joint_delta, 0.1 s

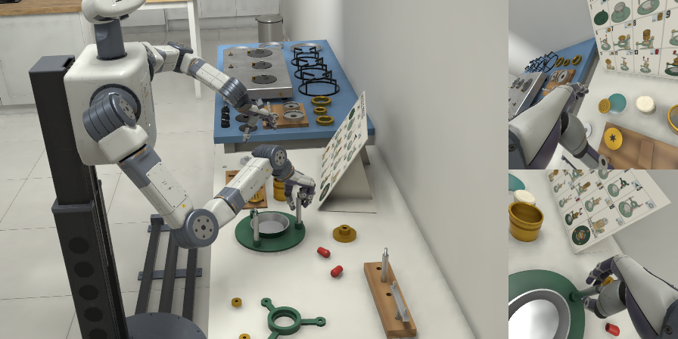R joints 30 12 -47 96 18 -72 18, 543 9 96, 1 -3 -100, 86 52 -1, 22, tips 16 27 124, 25 64 125, 5 64 125, -10 42 57, -22 41 51. L joints 44 71 -66 128 31 -91 103, 442 356 171, 0 0 -100, -70 -71 0, 96, tips 15 28 114, 21 -122 114, 4 -123 115, -12 -122 112, -29 -119 91. Torso joints 739. Base. Camera 390 -1559 1047, 1 89 -47, 100 -4 -4

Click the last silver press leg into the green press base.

R502500502504502494500508t499498500i500505500m501505500r500499506l501499505 Lt500500500i500500500m500500499r500500500l500499499 B500500500
